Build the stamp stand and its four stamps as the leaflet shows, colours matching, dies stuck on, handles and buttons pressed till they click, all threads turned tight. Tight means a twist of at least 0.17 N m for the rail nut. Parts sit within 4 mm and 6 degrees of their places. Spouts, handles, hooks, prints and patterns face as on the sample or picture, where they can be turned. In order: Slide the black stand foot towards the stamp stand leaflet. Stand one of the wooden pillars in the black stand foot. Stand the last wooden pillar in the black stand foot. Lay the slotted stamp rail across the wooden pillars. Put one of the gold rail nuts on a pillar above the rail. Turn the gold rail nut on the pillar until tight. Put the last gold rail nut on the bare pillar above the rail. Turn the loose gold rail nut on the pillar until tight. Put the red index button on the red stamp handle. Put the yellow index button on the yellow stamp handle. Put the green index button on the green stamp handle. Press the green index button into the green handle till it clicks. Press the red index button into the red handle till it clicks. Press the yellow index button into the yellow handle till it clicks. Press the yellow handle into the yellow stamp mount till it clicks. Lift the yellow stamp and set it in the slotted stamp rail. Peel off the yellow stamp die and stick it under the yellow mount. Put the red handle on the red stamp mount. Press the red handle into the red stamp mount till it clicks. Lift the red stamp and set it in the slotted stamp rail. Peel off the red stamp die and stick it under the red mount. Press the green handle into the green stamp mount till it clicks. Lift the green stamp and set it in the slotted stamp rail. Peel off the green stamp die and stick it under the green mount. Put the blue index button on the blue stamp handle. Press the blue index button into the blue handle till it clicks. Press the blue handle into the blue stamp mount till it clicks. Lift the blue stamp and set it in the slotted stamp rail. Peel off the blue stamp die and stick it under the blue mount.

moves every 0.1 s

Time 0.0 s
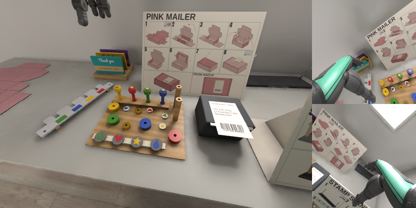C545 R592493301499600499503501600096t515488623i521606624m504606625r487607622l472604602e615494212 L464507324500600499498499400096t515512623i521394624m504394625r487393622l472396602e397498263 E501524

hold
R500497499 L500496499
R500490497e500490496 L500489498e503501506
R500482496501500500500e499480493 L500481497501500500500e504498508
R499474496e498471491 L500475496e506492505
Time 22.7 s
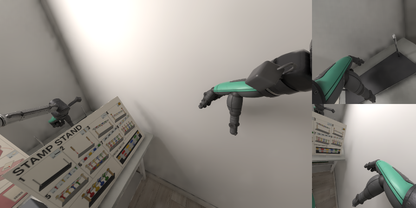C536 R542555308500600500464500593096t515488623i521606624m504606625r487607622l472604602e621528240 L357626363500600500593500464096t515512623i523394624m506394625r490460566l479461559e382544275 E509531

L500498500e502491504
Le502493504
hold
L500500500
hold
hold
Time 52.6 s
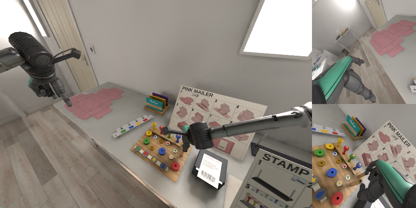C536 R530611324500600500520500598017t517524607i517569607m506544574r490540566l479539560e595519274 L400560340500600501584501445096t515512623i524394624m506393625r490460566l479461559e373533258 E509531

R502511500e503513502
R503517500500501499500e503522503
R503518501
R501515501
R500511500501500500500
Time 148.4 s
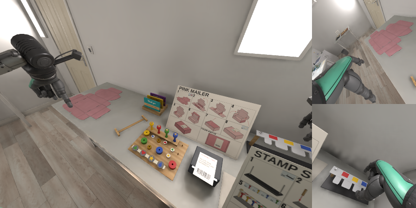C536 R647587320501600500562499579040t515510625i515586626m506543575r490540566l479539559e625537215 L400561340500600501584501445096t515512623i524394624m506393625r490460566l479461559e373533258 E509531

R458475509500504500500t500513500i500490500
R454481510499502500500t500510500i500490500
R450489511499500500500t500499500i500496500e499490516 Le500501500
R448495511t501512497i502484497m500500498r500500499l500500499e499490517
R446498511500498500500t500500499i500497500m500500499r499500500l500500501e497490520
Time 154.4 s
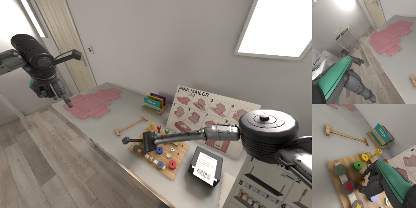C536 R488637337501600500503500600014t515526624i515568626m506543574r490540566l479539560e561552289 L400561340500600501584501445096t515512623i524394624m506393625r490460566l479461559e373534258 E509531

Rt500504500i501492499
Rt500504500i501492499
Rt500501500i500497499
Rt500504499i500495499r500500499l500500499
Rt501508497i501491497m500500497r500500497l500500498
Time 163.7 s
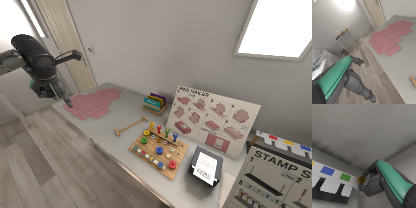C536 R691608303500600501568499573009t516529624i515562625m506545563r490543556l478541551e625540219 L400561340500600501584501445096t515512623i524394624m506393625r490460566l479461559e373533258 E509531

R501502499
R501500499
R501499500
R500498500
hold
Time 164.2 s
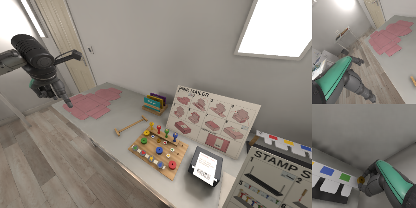C536 R690607303500600500568499573009t516529624i515562625m506545563r490543556l478541551e625540218 L400561340500600501584501445096t515512623i524394624m506393625r490460566l479461559e373533258 E509531

R500498499
Rt501516496l500501500
R500499500
hold
hold
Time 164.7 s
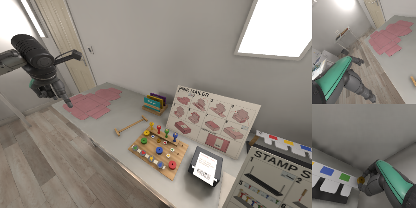C536 R690607303500600501568499573009t515529624i515562625m506545563r490543556l478542551e625540218 L400561340500600501584501445096t515512623i524394624m506393625r490460566l479461559e373533258 E509531

Rt501517495i503484495
hold
hold
R500500500499500500500
R500501500
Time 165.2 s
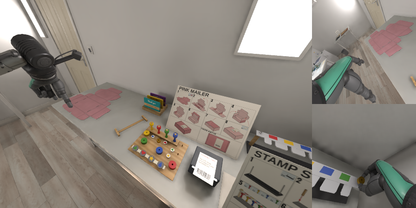C536 R690607303500600500568500573009t514529624i516562626m506545563r490543556l478542551e625540219 L400561340500600501584501445096t515512623i524394624m506393625r490460566l479461559e373533258 E509531

R500503500499500500500
R499504500
hold
R500501500
hold
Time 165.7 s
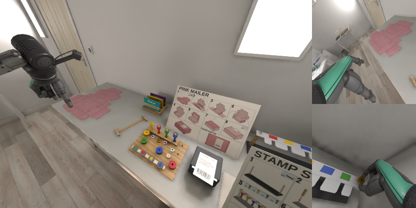C536 R690609303500600499568500573009t514529624i516562626m506545563r490543556l478542551e625540219 L400561340500600501584501445096t515512623i524394624m506393625r490460566l479461559e373533258 E509531

hold
hold
R500501500
R500502500
Rt504517495
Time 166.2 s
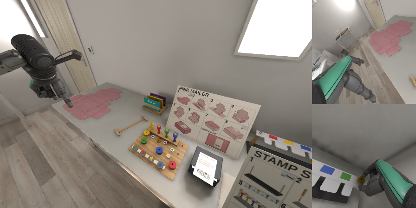C536 R690609303500600499568500573009t514529624i516562626m506545563r490543556l478542551e625540219 L400561340500600501584501445096t515512623i524394624m506393625r490460566l479461559e373533258 E509531

hold
R500500500
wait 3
R500500501
R500501501
hold
hold
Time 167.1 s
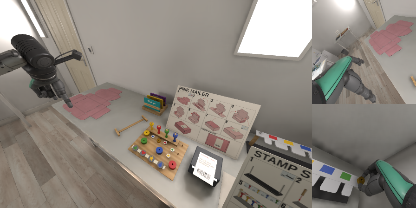C536 R691610303500600499568500573009t515529624i516562626m506545563r490543556l478542551e625540220 L400561340500600501584501445096t515512623i524394624m506393625r490460566l479461559e373533258 E509531

hold
R500501500500508500500
R500501500500516500500
R500501500500520500500
R500501501500521500500
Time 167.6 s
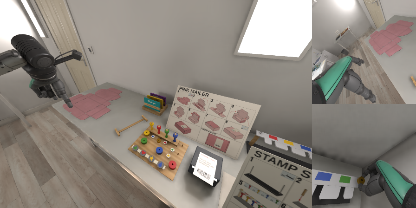C536 R691610303500600499582500557009t515529624i516562626m506545563r490543556l478542551e625540220 L400561340500600501584501445096t515512623i524394624m506393625r490460566l479461559e373533258 E509531

R500501501500521500500
R500501501500520500500
R500501501500520500500
R500501501500521500500
R500501501499521500500
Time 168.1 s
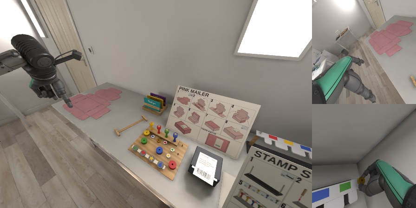C536 R690609303500600499597500523009t514529624i516561626m506545563r490543556l478542551e625540224 L400561340500600501584501445096t515512623i524394624m506393625r490460566l479461559e373533258 E509531

R500501501499520501500t506517495
R500502501500520501500
R500502501500519500500e497498518
R501501501500513500500
hold
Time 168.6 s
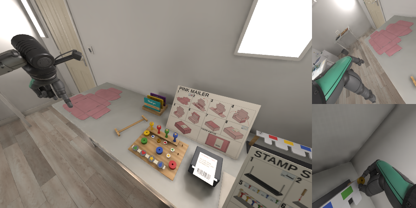C536 R690609303500600499600500495009t514529624i516561626m506545563r490543556l478542551e624540232 L400561340500600501584501445096t515512623i524394624m506393625r490460566l479461559e373533258 E509531

Ri501485495
hold
hold
Rt503509498i501493498
Rt499500500i501500500
Rt500499500i500501500
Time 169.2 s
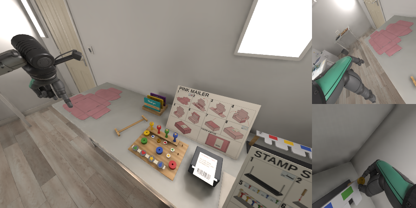C536 R690609303500600499600500495011t514527625i516562626m506545562r490543556l478542551e624540232 L400561340500600501584501445096t515512623i524394624m506393625r490460566l479461559e373533258 E509531

R500502501t501499500i500502500
Rt501499500
Rt501498500i500503500
Rt500495500i499508500m500499504r500498504l501498502
Rt500496500i499509500r500499504l500499503
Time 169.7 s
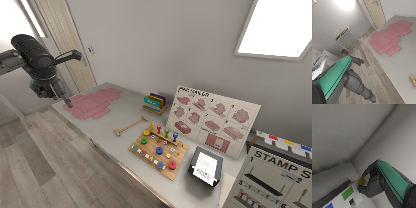C536 R690610303500600499600500495018t515523625i515568626m506544565r490542558l478541552e623540232 L400561340500600501584501445096t515512623i524394624m506393625r490460566l479461559e373533258 E509531

Rt500499500i499505500m500498507r500498507l501498505
Ri500501500m500499507l500499504
R500499500500497500500i500499500m500500506r500500503
R500498499501491499500m500501504r500500502l500500502
R500498499501481499500i500499500r500500502
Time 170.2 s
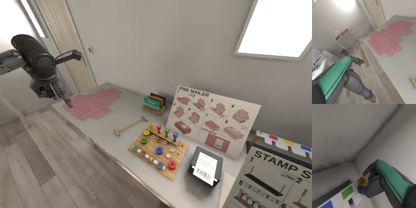C536 R690610303500600500600500504019t515523625i515571626m507543573r490541564l478540557e624540230 L400561340500600501584501445096t515512623i524394624m506393625r490460566l479461559e373533258 E509531

R500498499501469500500l501500502
R500499500500460500500r500500502
R500499499500457500500
R501499499501462499500l500499501
R502498499501470499500
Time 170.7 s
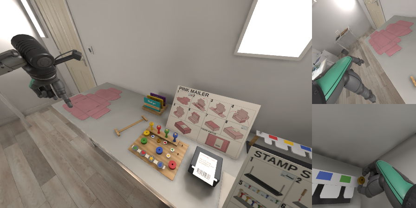C536 R690610303500600500576500565019t515523625i515571626m507543574r490541566l479539559e625540219 L400561340500600501584501445096t515512623i524394624m506393625r490460566l479461559e373533258 E509531

R501499500501481499500
R500499501501491500500
hold
hold
Rt500506500i500494500
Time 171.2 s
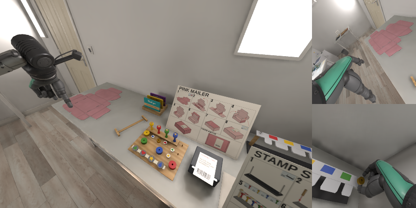C536 R690609303500600501567499574019t515523625i515571626m507543574r490541566l478539560e625540219 L400561340500600501584501445096t515512623i524394624m506393625r490460566l479461559e373533258 E509531

hold
Rt500506500i500494500
Rt500501500i500494500
Ri501494500
Rt500502499i500497499
Rt501509498i501493498r500500499l500500499
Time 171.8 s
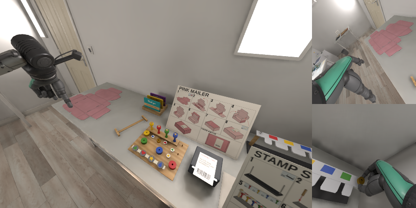C536 R690609303500600501567499574011t515527625i515562626m507543574r490541566l478539560e625540219 L400561340500600501584501445096t515512623i524394624m506393625r490460566l479461559e373533258 E509531

Rt502515496i502488496m500500497r500500497l501500497
Rt502519495i503484495
Rm500500497r500500497l501501497
R500500500500503500500m500500497r500500497l501501497
R500500500499509500500i502484494m500500497r500500497
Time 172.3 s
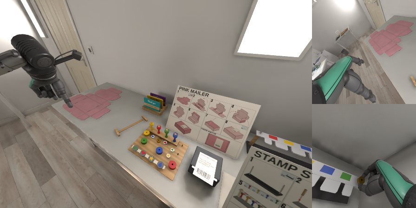C536 R690609303500600500570500572008t515529625i516562626m507544570r490541562l479540555e625540219 L400561340500600501584501445096t515512623i524394624m506393625r490460566l479461559e373533258 E509531

R499500500499520501500m500500497r500500497l500500498
R499501500500532501500
R500500500500541500500m500500497r500501497l500500498
R500500500500546500500
R500501500500548500500t504517495m500500497r500501498l500501498e496497535
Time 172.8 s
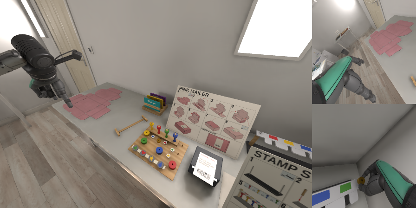C536 R690610303500600501599500514008t513529625i515561625m507544565r490541558l479540552e625540224 L400561340500600501584501445096t515512623i524394624m506393625r490460566l479461559e373533258 E509531

R501501501499548500500
R501501501499545500500m500501498r499501498l500501499
R501502501499536500500t505518495i502486496l500501499
R501502500499524500500
R501501500499512501500
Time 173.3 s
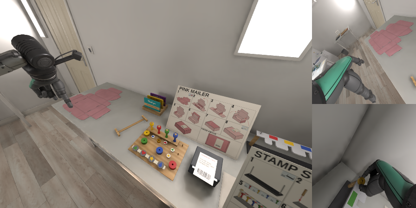C536 R690609303501600500589499454009t512528624i515561625m507545563r490542556l478541551e620541245 L400561340500600501584501445096t515512623i524394624m506393625r490460566l479461559e374533258 E509531

Rt507518495i502486495r500501500
R501502500500501500500
hold
hold
Rt504511497i501492497
Rt500502500i500499500
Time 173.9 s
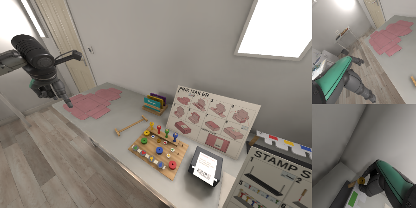C536 R690609303501600500588499452010t512528624i515561625m507545563r490543556l478541551e619542246 L400561340500600501584501445096t515512623i524394624m506393625r490460566l479461559e373533258 E509531

Rt500499500i500501500
Rt500499500i500501500
Rt501499500i500502500
Rt501498500i500503500
Rt502495500i500507500m500500502r500499502l500499502
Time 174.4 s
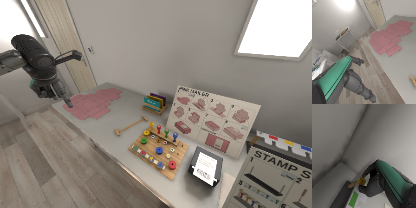C536 R690610303500600500588500452015t512525625i515565625m507545563r490543556l478541551e619542246 L400561340500600501584501445096t515512623i524394624m506393625r490460566l479461559e373533258 E509531

Rm500497504r500497504l500499503
Rt502499500m500498507r500498506l501498506
Rm499499507r500499504l500500504
R500499500500497500500m499501506l500500502
R500499500500491500500t502502500r500500502l500500502
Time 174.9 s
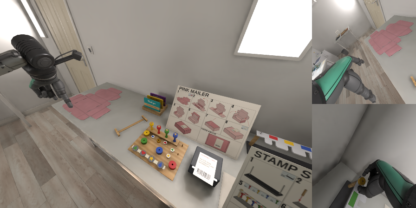C536 R690610303500600500589500455019t515523625i515570625m506543572r490540562l478540556e619542246 L400561340500600501584501445096t515512623i524394624m506393625r490460566l479461559e373533258 E509531

R501499500500482500500t501501500r500500502
R500499500500468500500m500501501r500500502
R500499499500457500500r500500502l501500502
R499499499501453500500r500500502
R499499500501453500500m500500501
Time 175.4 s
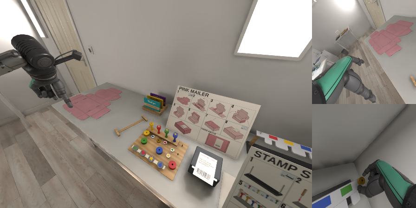C536 R690610303500600499598500519018t515523625i516570625m506544574r490540566l479540559e624540228 L400561340500600501584501445096t515512623i524394624m506393625r490460566l479461559e373533258 E509531

R500499500501453500500
R500499500501456499500
R501499500501465499500
R501500499501475499500
R501499499501487500500
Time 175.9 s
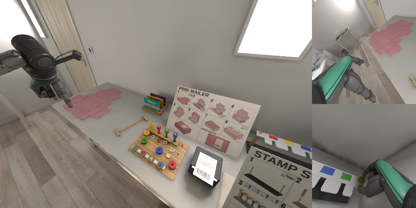C536 R690610303501600500568500573018t515523625i516570625m506543574r490540566l479540559e625540219 L400561340500600501584501445096t515512623i524394624m506393625r490460566l479461559e373533258 E509531

hold
R500500500
Rt500505500i500496500
Rt500506500i500495500
Rt500506500
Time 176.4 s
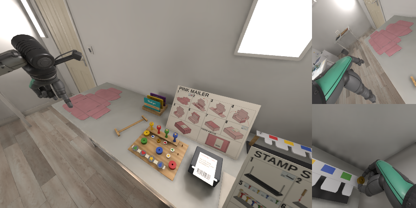C536 R690610303500600500567500574012t515528625i516566625m506543574r490540566l479540559e625540219 L400561340500600501584501445096t515512623i524394624m506393625r490460566l479461559e373533258 E509531

Rt500505500i500495500
Rt500500499i500495500
Rt500502499i500499499
Rt500508498i500494498m500500499r500500499l500500499
Rt501514497i501490497m500500497r500500497l500500497
R500499500500502500500t502516495i502487496
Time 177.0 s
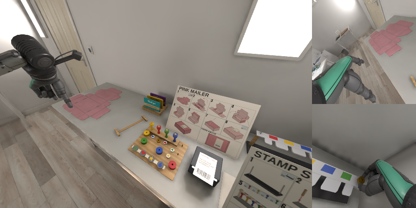C536 R690610303500600500567500574009t515530624i515564625m506544573r490540565l479540558e625540219 L400561340500600501584501445096t515512623i524394624m506393625r490460566l479461559e373533258 E509531

R500499500500507500500i502487496m500500497r500500497l501500497
R499500501500516500500t501515496m500500497r500500497
R499500501500528501500t501516495i502486495m500500497l501501498
R499500502500537501500t502516496m500500497r500500497l500500498
R500500502500543500500t504516496i502486496m500500497l500500498e500498524
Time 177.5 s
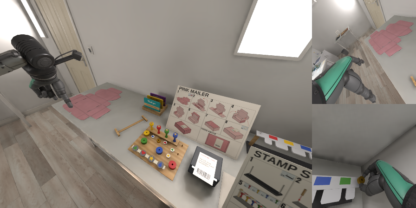C536 R690610303499600500590501544007t512531624i515563625m506544568r490540560l479540554e625540221 L400561340500600501584501445096t515512623i524394624m506393625r490460566l479461559e373533258 E509531

R500500501499547500500t505516495i502487496m500500497r500501497l500500498
R501500501499548500500t506516495m500500497l500501498
R501501502499547500500
R501501502499540500500t507517495m500501497r500501498l500501499
R501501501499530500500
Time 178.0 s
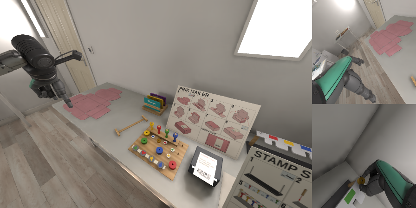C536 R690609303500600500594500466008t511529624i516561624m506544564r490541557l478541552e622541240 L400561340500600501584501445096t515512623i524394624m506393625r490460566l479461559e373533258 E509531

R501501501500517500500
Rt509518495i502489497r499502499
hold
hold
Rt507514496i501491497
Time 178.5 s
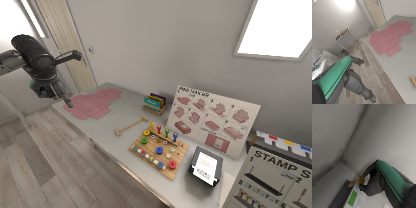C536 R690609303500600500588500453009t512529624i516562625m506545563r490543556l478541551e619542246 L400561340500600501584501445096t515512623i524394624m506393625r490460566l479461559e373533258 E509531

Rt502505499i500497499
Rt499500500i500501500r500499500
Rt500499500i500501500
Rt501499500i500502500
Rt501498500i500502500
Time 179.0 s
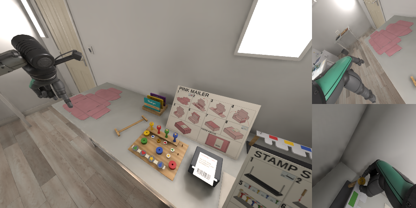C536 R690610303500600500588500453013t510527624i515564625m506545563r490542556l478541551e619542246 L400561340500600501584501445096t515512623i524394624m506393625r490460566l479461559e373533258 E509531

Rt502495500i500505500m500500501r500500501l500500501
Rt504496500m500499505r500499504
Rt504498500i500504500m500498507l501498505
Rm500499507r500499507l500499503
Rt501501500m500500503l501497504
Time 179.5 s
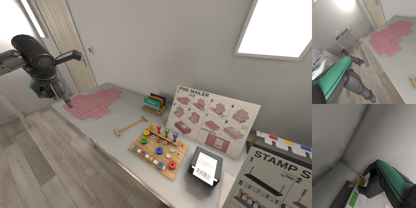C536 R690610303500600500588500453019t514523624i515570625m506543569r490541561l478540555e619542246 L400561340500600501584501445096t515512623i524394624m506393625r490460566l479461559e373533258 E509531

R500500500500495500500m500500502r500499505l501498503
R500499500500487500500m500500502r500500502l501499503
R501499500500473500500r500500501
R500499499500460499500m500500502r500500501
R500498499500454499500m500500502l500501501
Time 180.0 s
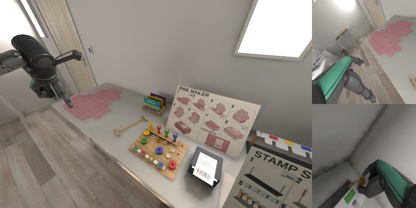C536 R690610303500600499599500487018t515523624i515570625m506543572r490540566l479538559e623541234 L400561340500600500584501445096t515512623i524394624m506393625r490460566l479461559e373533258 E509531

R499498500501452500500m500501502
R499499500501453500500
R500499500501454500500
R501498500501461499500
R502499500501470499500
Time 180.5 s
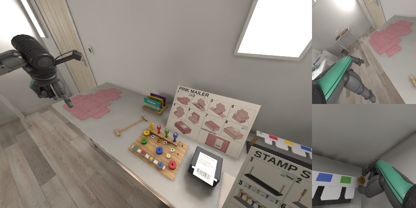C536 R690610303500600499578500563018t515523624i515570625m506544574r490540566l479539559e625540219 L400561340500600501584501445096t515512623i524394624m506393625r490460566l479461559e373533258 E509531

R501499500501483500500
R500499500
R500500500500499500500
Rt500502500
Rt501505500i500496500
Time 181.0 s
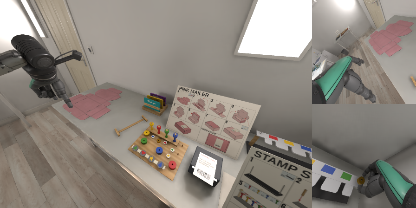C536 R690610303500600500567500574017t515524624i515570625m506544574r490540566l479539559e625541219 L400561340500600501584501445096t515512623i524394624m506393625r490460566l479461559e373533258 E509531

Rt500505500
Rt500505500
Rt500499500i500496500
Rt500499500
Ri500496500
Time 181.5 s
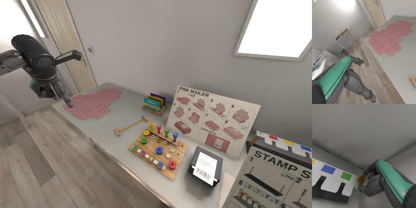C536 R690610303500600500568500574012t515527625i516564625m506544574r490540566l479539559e625541219 L400561340500600501584501445096t515512623i524394624m506393625r490460566l479461559e373533258 E509531

Ri500496500
Ri500498500
Rt500507499i500496499m500500499r500500499
Rt501513497i501490497m500500497r500500497l500500498
Rt501517495i502486495l501500497
Rm500500497r500500497
R500499500500505500500t501516496i502485495m500500497r500500497l501501497
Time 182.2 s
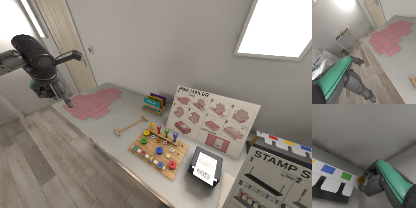C536 R690610303500600500568500573009t515529624i515562625m507544571r490540563l479539557e625541219 L400561340500600501584501445096t515512623i524394624m506393625r490460566l479461559e373533258 E509531

R499499500500512500500m500500497r500500497
R499500500500523501500m500500497r500500497l500500498
R500500500500534501500t503516495m500500497r500501497l500500498
R500500500500541500500e500497517
R500500500500545500500i503485495m500500497r500501497l500501498
